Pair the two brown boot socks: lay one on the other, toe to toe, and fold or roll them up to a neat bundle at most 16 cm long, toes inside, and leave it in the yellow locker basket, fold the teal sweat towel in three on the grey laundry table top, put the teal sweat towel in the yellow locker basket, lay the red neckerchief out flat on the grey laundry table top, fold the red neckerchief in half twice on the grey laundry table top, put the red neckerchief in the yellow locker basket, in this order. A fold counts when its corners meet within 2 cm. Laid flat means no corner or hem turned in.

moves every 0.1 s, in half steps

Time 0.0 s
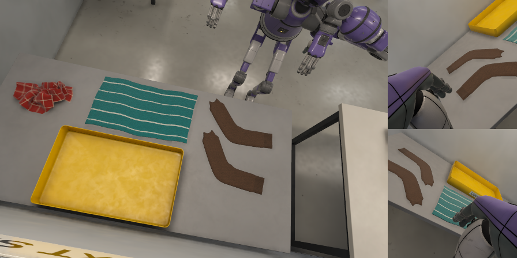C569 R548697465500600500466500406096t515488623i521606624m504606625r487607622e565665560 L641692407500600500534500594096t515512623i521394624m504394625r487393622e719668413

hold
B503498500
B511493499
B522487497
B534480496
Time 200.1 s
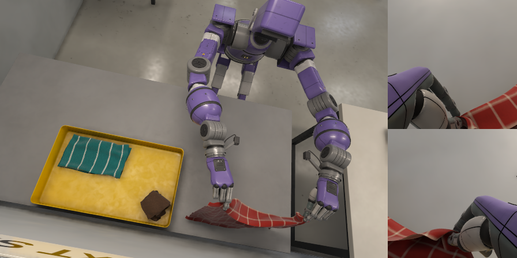C569 R541681257506565424506424436000t516558621i515571625m506546565r490543556e524688380 L609682245468565431528576559000t516462623i519448624m507455563r490457556e657698355

hold
hold
hold
hold
hold
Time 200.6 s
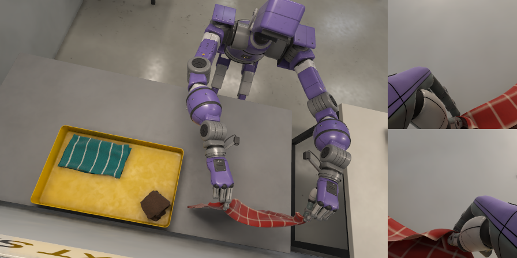C569 R541681257506565424506424436000t516558621i515571625m506546565r490543556e524688380 L609682245468565431528576559000t516462623i519448624m507455563r490457556e657698355

hold
hold
hold
hold
hold
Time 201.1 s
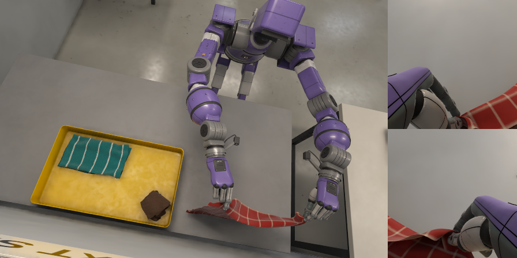C569 R541681257506565424506424436000t516558621i515571625m506546565r490543556e524688380 L609682245468565431528576559000t516462623i519448624m507455563r490457556e657698355

hold
hold
hold
hold
hold
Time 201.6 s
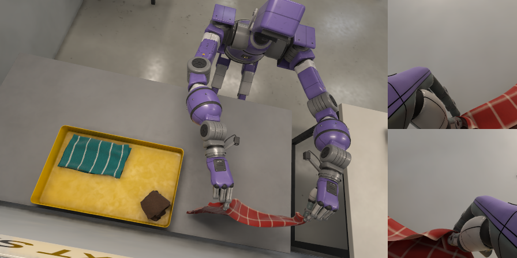C569 R541681257506565424506424436000t516558621i515571625m506546565r490543556e524688380 L609682245468565431528576559000t516462623i519448624m507455563r490457556e657698355

hold
hold
hold
hold
hold
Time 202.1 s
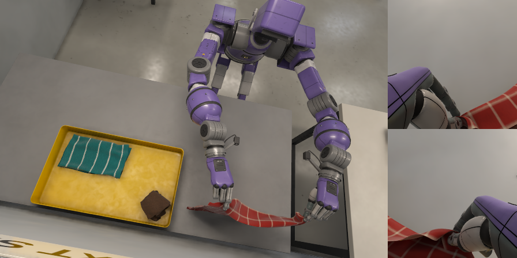C569 R541681257506565424506424436000t516558621i515571625m506546565r490543556e524688380 L609682245468565431528576559000t516462623i519448624m507455563r490457556e657698355

hold
hold
hold
hold
hold
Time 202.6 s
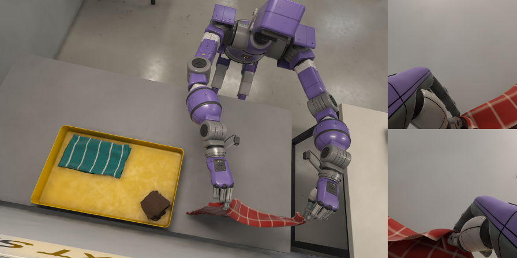C569 R541681257506565424506424436000t516558621i515571625m506546565r490543556e524688380 L609682245468565431528576559000t516462623i519448624m507455563r490457556e657698355

hold
hold
hold
hold
hold
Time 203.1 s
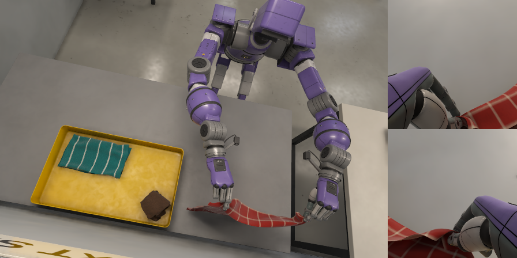C569 R541681257506565424506424436000t516558621i515571625m506546565r490543556e524688380 L609682245468565431528576559000t516462623i519448624m507455563r490457556e657698355

hold
R501518511503498501500 L503512505502502499500
R500538527507494501500 L506524517505504497500
R501556555514490502500 L511536539511508495500
R507560580519486502500e405516551 L514542563514514493500
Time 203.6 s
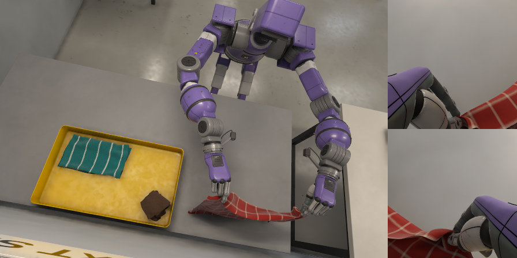C569 R541690265509570429510428431000t516558621i515571625m506546565r490543556e514691383 L610687251468569436532572561000t516462623i519448624m507455563r490457556e663701356

R512552599522482504500e407506556 L517542588520518490500
R515540609527480504500e423492561 L518540603523520488500
R517536613530480505500i503479494 L519540609524522486500
R515542609528478506500 L518546605524522486500
R516556602527478509500 L518558601523520484500e563512535
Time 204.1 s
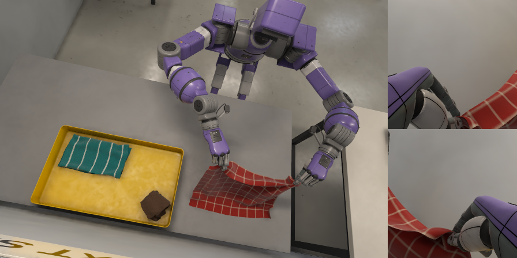C569 R545702294516584448526446420000t516558621i515571625m506546564r490543556e494692399 L615700278467584456551555566000t516462623i519448624m507455563r490457556e684707364

R513566592527480509500e462506544 L515570591523520484500e557510536
R514574585524482508500e468506539 L514578585521518485500
R513576583522482509500 L513582583519518484500
R513582583522482509500 L511586584519518484500
R512580581523482511500 L513586583519518484500
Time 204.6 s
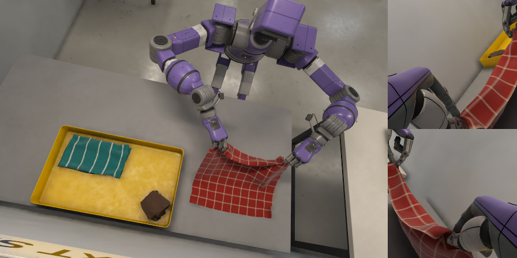C569 R549720315516593466541463417000t516558621i515571625m506546564r490543556e485695409 L619719299474593473566537565000t516462623i519448624m507455563r490457556e697711375

R513582583523482511500 L513586583518518482500
R514580580522484512500 L512584581516518483500
R514580580522484512500e485514523 L510584582516518483500
R514578580520484512500e488510522 L512584581516516483500e528504533
R514578585517486512500e490512521 L512582586514514484500
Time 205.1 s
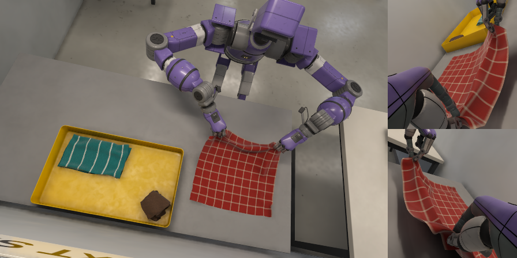C569 R552744340508599488557485419000t517558621i515571625m506546564r490543556e481700416 L623744324488599491581515557000t516462623i519448624m507455563r490457556e706715384

R515578587516488510500i503479494 L513580588511512486500
R516574584513492507500 L512576586510508488500
R515568573510496506500 L511570575507504492500
R512554550 L505556549
R508542525 L501544524
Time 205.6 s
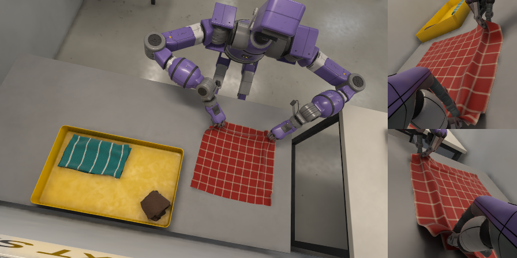C569 R556761358503600496561495421000t517557621i515571625m506546564r490543556e478706422 L626762342495600497584506553000t516462623i519448624m507455563r490457556e713715394

R504530504499498498500 L496532506
R504524498 L497524499499502503500i501518491
R501514497499500498500 L497514499
L499506498
hold
hold
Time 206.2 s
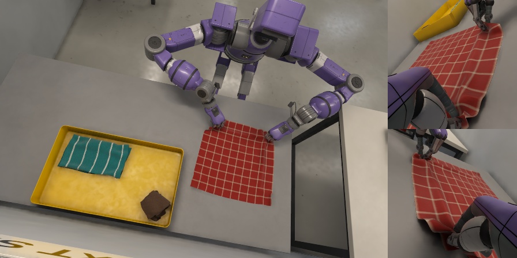C569 R556765358504600495562494422000t517557621i515571625m506546564r490543556e478708422 L625766343494600496585507553000t515462623i517448624m507455563r490457556e713716395

hold
hold
R501500497
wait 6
R500502500496500497500t501512494i503480494 L500502500498498501500t503482493i503517492
R500504500494500496500t500495501i502490498m500499501r500499503 Lt501495498i500503498m500501503r500501503
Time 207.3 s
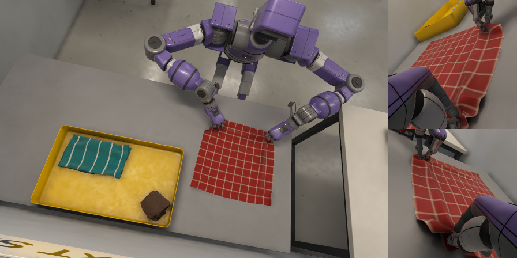C569 R556766358505600494562492422000t517557621i515571625m506546564r490543556e478709422 L625766343494600495584508553000t514462623i517448624m507455563r490457556e713716395

R499504503t498468505i500504500m500498506r500497506 L503504501498500501500t501516501i499481502m500501504r500501506
Rt498455504i500513500m500497507r500499507 L504502503t500528502i498474502m500501510r500502509
R499500503t499465502i499517501m500499508r500499506 L504502504t500532502i498470502r500502507
R496504506t500467498r500500505 L507504505t500529500r500501505
R497506508t500476497 L510506506t501523499i500492500m499500503
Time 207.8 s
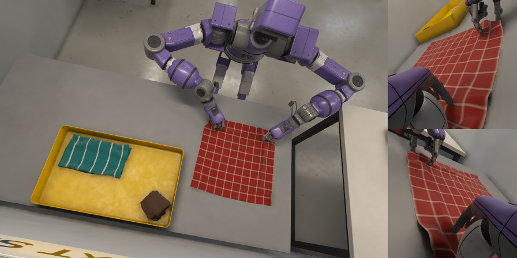C569 R556765359506600492562491422035t515514624i515584625m506543574r490540566e477709424 L626765343493600495584508553038t514490624i515416626m507456573r490460566e714715396

R499508507t500479497r500500501 L510508506t501518498
R498506505t500487498 L508506507t502511499m500500501
R496504506t500493499 L508506507501500502500t502505500
R496504506t500499500 L508506507t501500500
R499504507t500503501 L508506507t501497501
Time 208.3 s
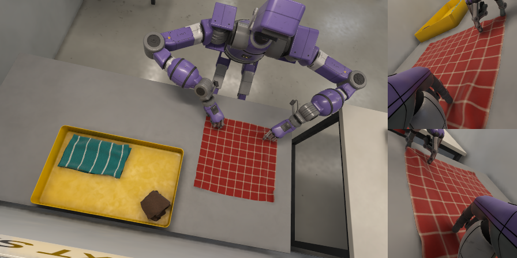C569 R556765360505600493562491422050t515499622i515584625m506543574r490540566e477709425 L628765345493600495585508553049t515500623i515415626m506457575r490460566e715714398

R499504507t500506501 L506506508t501496501
R498504505t501507501 L506504508t501496501
R498504505t502507501 L508504507t502496500
R498504505t502505500 L507504505t503496500
R498504505t502504500 L507504505t503497500
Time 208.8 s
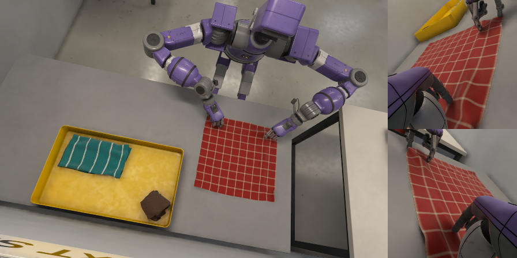C569 R555765362505600493562491422042t515507623i515584625m506543574r490540566e476709426 L630765347493600495584508553041t515492624i515415626m506457575r490460566e716713401

R498504505t502504500 L506504508
R498502505t501503501 L506504508t502499501
R499502507t501503501 L506504508
L508504507
R498502505t501501500 L508504507
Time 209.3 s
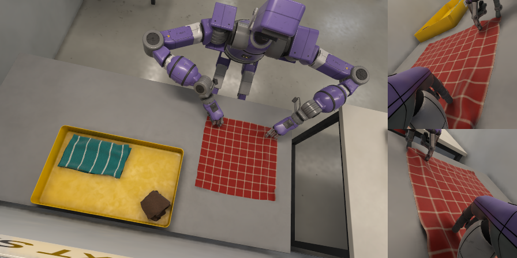C569 R555765363505600493562491422037t515512623i515584625m506543574r490540566e476709428 L631765349493600495585508553037t516488624i515415626m506457575r490460566e717711403

R498502505 L507504505t501503500
R498500505t502500500 L507500505t501504500
R500480500503500501500t502499501e502482495 L503480501502500499500
R498454492504502504500t501498501 L500456491503498496500t500504500
R492436466505514506500t499498501 L496436466504486494500t499501500
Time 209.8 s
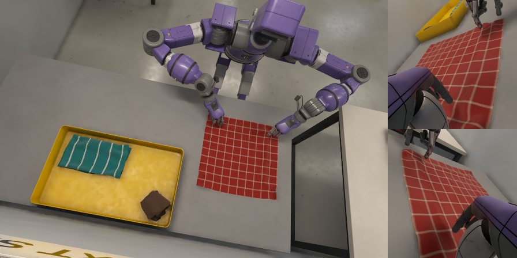C569 R554759362503600495560494420038t517511624i515584625m506543574r490540566e476706427 L632759348495600497584506555041t517492624i515415626m506457575r490460566e718710404

R483430439507530505500t498498500 L496428439505470493500t498499500
R475444416508544503500 L497444414505454493500
R472460404505552502500t499499500e528474441 L499462402504446496500e459512429
R477478420503544501500e525482452 L499478418501454497500
R482486442501534502500e521490462 L500484442499466498500
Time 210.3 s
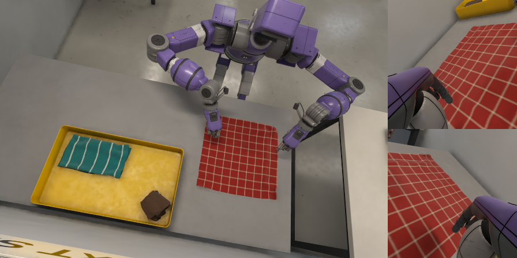C569 R548747342501600500526500404039t515509624i515584625m506543574r490540566e482699414 L632747327500600500557500582040t515491624i515415626m506457575r490460566e709713388

R489492470e512492480 L499494471
R496498488498506501500 L501498488500494500500
hold
hold
hold
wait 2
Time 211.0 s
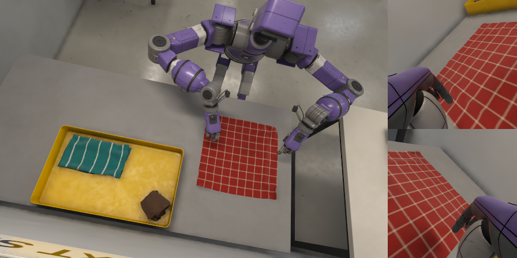C569 R547747339500600499521499402039t515509624i515584625m506543574r490540566e483698412 L632747324500600500552500585040t515491624i515415626m506457575r490460566e707713385

R499502503
hold
hold
hold
L511506521500506500500
L525510545500514500500
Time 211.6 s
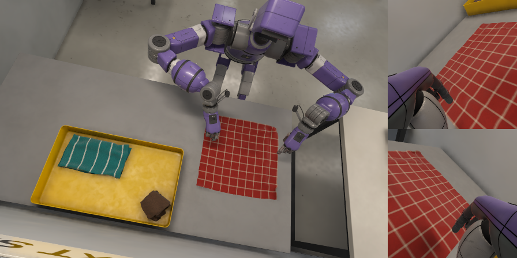C569 R547747339500600499521499402039t515509624i515584625m506543574r490540566e483698412 L633747326500600500554500584040t515491624i515415626m506457575r490459566e708713387

L542514573500522500500
L551516591500528500500
L547514584500526500500
L533510562502518499500
R499500498 L518508531502510499500
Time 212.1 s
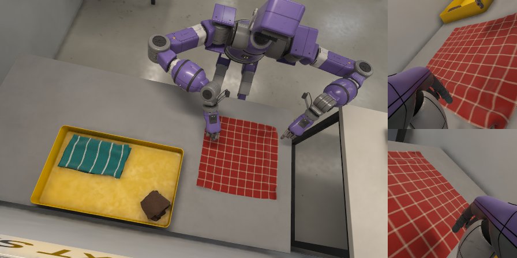C569 R547747340500600499521499402039t515509624i515584625m506543574r490540566e483698412 L643751345500600499569500572040t515491624i515415626m506457575r490459566e719706408

hold
hold
L500500500
R499500498t500503500i500497500 L499498498t500498500i500501500
R499502485497504499500t500505500i500495500 L494500479499496503500t500495500i500504500
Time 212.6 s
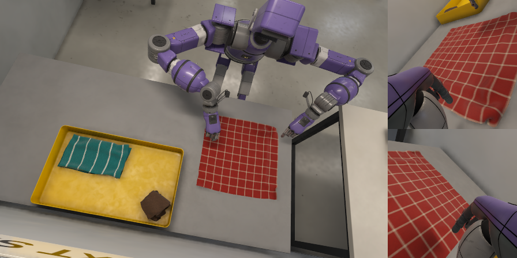C569 R547747339500600499521499402037t515511624i515583625m506543574r490540566e483698412 L644751346500600500570500571039t515490624i515416626m506457575r490459566e720705410

R496504466495506498500i500495500 L488502454496490504500
R491508442490510498500t500504500i500495500 L482504424492484506500t500496500i500504500
R489508425486514498500t500503500i500496500 L474504401489478510500t500497500i500505500
R490510418486516498500t500499500i500499500 L469506390488476511500t500497500
R489510412484516499500t501506499i501493499m500500499r500500499e528510461 L468506384487474509500t501495499i501506499m500500499r500500499e456534426
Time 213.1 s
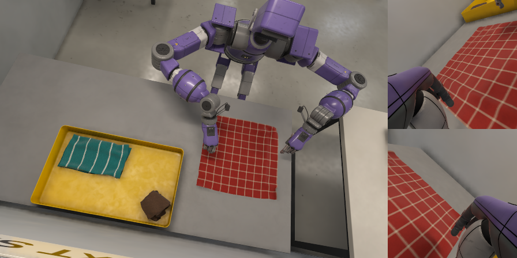C569 R545749321501599489510489401030t515515624i515577625m506543574r490540566e487701405 L637752323493599492557511582029t515484624i515423626m506456574r490459566e714713395

R487512412484516499500t500501500i500499500m500500501r500499500e528510463 L469504386486474507500t500499500i500501500m499500500
R487510412482516500500t500504500i500495500m500500499r500499500e532516461 L468504384484474508500
R488510414482516500500t499499500i499503500m500500501r500500501e533518463 L467506387484474508500t500501500
R489510416484516499500i500502500 L468504388483474506500r500500501
R489510412482516500500t500499500 L468504384482474505500m501500500
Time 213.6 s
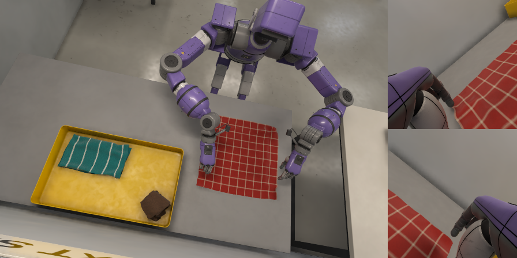C569 R541752297499597475495475403027t515517624i515576625m506543575r490540566e496705395 L629753291490597477535525590028t515483624i515423626m506457574r490460566e698721377

R488512414483516502500 L469504386484474504500
R488512414483516502500 L468504388484474504500
R491516420484514504500e556520460 L469510395482476505500e415516451
R493536441487510502500e547524469 L476532422486482503500
R497550468492506502500 L487550457491490500500
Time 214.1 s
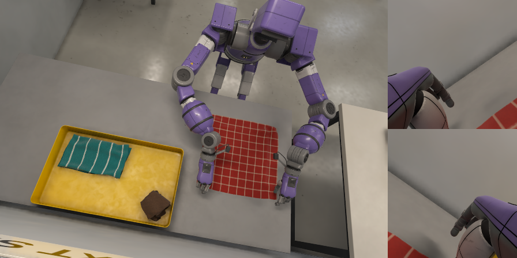C569 R538757279494594465485465408027t515517624i515576625m506543575r490540567e510711385 L622757267492594465517535592028t515483624i515423626m507457574r490459566e678727364

R498546487 L496546484
R500530496 L499530494
L502514499
R500504500
R500504500 L500504500t500501501
hold
R499504498 L501504497
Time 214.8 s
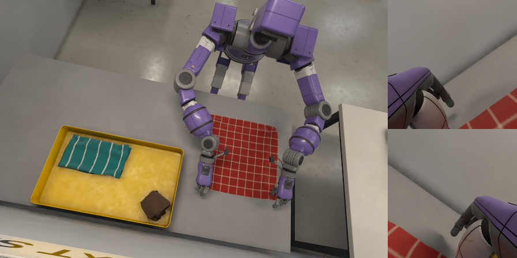C569 R538763277493593463484463409026t515518624i515576625m506543575r490540567e512715384 L621763265493593463516537591026t515481624i515423626m507457574r490459566e675730364

R497504490t500498501 L498504487
R497504481 L497506477t500502500
R495506476 L496506471
R494508474 L497506468t500503500
R495508476t500498500 L498508470
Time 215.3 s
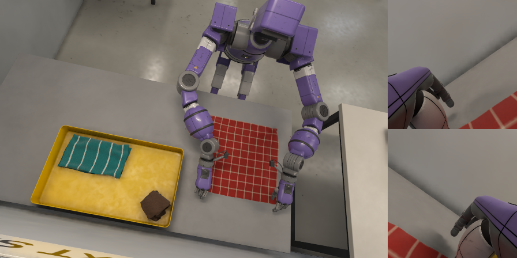C569 R537763273493593464484463408026t515518625i515576625m506543575r490540567e516716382 L621763259493593464516537592027t515482624i515423626m507457574r490459566e669729362

R494508479499502498500 L497508472
R495508485 L499508480
R498508492498500501500t500497500
hold
hold
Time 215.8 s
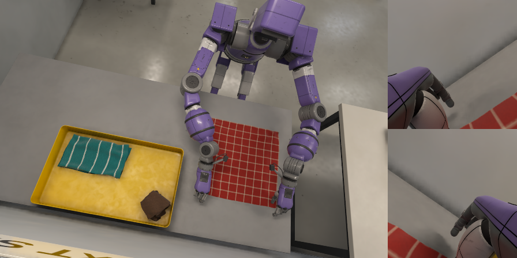C569 R537763270494593463484462409027t515518624i515576625m506543575r490540567e519716380 L620763256493593464516537592028t515483624i515423626m507457574r490459566e665728360

R497488499t500494500i500503500 L502486499497498499500t501505501i500498500
R497466504t501488500i500508500 L504466503t501512501i500492500
R502448530506500499500t500490500e463460512 L508448529504500500500t500509500
R509446563514500497500t500496500 L514446563514500497500t500504499e556472514
R512462590521500496500t500501500 L518462589521500496500t499499499e567476522
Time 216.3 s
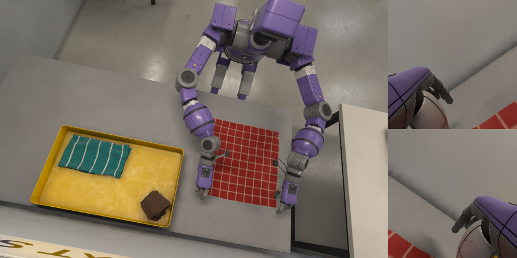C569 R537756274494594466484465408041t515507624i515583625m506543575r490540567e512709383 L621756260494594466516535592041t515492625i515416626m507457574r490459566e672724361

R515482605525500496500 L520484602525500496500e568484528
R515496609527500495500 L523496607527500495500t500499500e565490532
R516496611527500495500 L522498610527500495500e558488531
R518494610527500495500 L521496608527500495500e551486530
R516494606527500495500 L521496604527500495500e546484528
